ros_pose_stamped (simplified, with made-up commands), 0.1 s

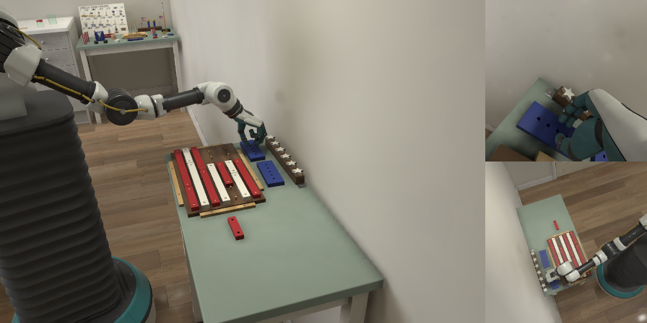R 678 -284 40, 0 0 -100, 97 -25 0, 17, tips 16 32 123, 23 63 124, 6 64 124, -10 40 64, -21 39 58. Base. Camera 51 -1358 663, 42 76 -49, 87 -50 -4
pose: {position: {x: 0.6779, y: -0.2843, z: 0.0400}, orientation: {x: -0.789, y: -0.614, z: 0.002, w: 0.000}}
gripper: {position: 0.0168}
thumb: {thumb_x: 0.0157, thumb_y: 0.0317, thumb_z: 0.1231}
index: {index_x: 0.0233, index_y: 0.0634, index_z: 0.1244}
middle: {middle_x: 0.0063, middle_y: 0.0638, middle_z: 0.1240}
ring: {ring_x: -0.0098, ring_y: 0.0402, ring_z: 0.0642}
little: {little_x: -0.0212, little_y: 0.0391, little_z: 0.0581}
base: {forward: 0.0000, left: 0.0000, turn_left: 0.000}

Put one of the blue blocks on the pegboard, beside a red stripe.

pose: {position: {x: 0.6782, y: -0.2844, z: 0.0384}, orientation: {x: -0.789, y: -0.614, z: -0.001, w: -0.001}}
gripper: {position: 0.0266}
thumb: {thumb_x: 0.0151, thumb_y: 0.0258, thumb_z: 0.1248}
index: {index_x: 0.0239, index_y: 0.0673, index_z: 0.1257}
middle: {middle_x: 0.0062, middle_y: 0.0676, middle_z: 0.1252}
ring: {ring_x: -0.0099, ring_y: 0.0402, ring_z: 0.0659}
little: {little_x: -0.0213, little_y: 0.0395, little_z: 0.0596}
base: {forward: -0.0001, left: -0.0001, turn_left: 0.000}
